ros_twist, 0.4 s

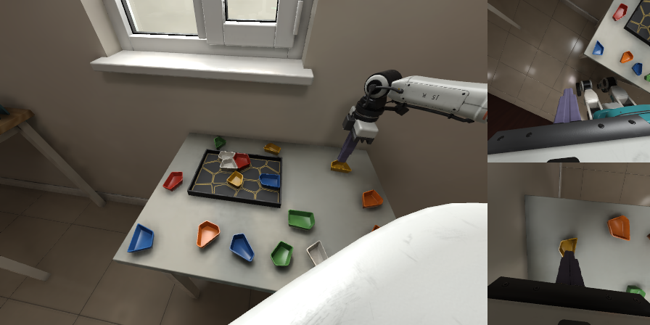R 390 -562 59, 0 1 -100, -76 65 0, 0. L 326 296 321, 0 0 -100, 0 -100 0, 0. Base. Head -28 46. Camera 141 -38 516, 62 -33 -72, -47 -88 0

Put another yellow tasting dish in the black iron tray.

right_twist: {linear: {x: -0.009, y: -0.025, z: -0.006}, angular: {x: -0.01, y: 0.01, z: -0.09}}
right_gripper: {position: 0.005}
left_twist: {linear: {x: 0.000, y: 0.000, z: 0.000}, angular: {x: 0.00, y: 0.00, z: 0.00}}
left_gripper: {position: 0.000}
cmd_vel: {linear: {x: 0.000, y: 0.000}, angular: {z: 0.000}}
head: {pan: 0.00, tilt: 0.00}
